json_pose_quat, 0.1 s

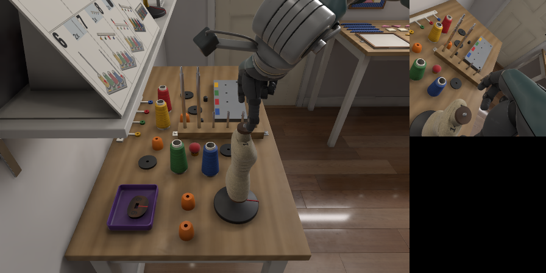R 464 -297 303, 0 -1 -100, 20 -98 1, 62, tips 18 1 122, 19 98 124, 5 60 113, -10 40 66, -22 39 59. Base. Camera 475 139 591, 13 -76 -63, -99 -16 -1
{"arm": {"position": [0.464, -0.297, 0.303], "rotation": [0.003, 0.995, 0.103, 0.001], "gripper": 0.062, "thumb": [0.018, 0.001, 0.122], "index": [0.019, 0.098, 0.124], "middle": [0.005, 0.060, 0.113], "ring": [-0.010, 0.040, 0.066], "little": [-0.022, 0.039, 0.059]}, "base": [0.000, 0.000, 0.000]}

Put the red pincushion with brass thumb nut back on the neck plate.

{"arm": {"gripper": 0.096, "thumb": [0.016, -0.012, 0.123], "index": [0.024, 0.103, 0.126], "middle": [0.006, 0.099, 0.126]}}
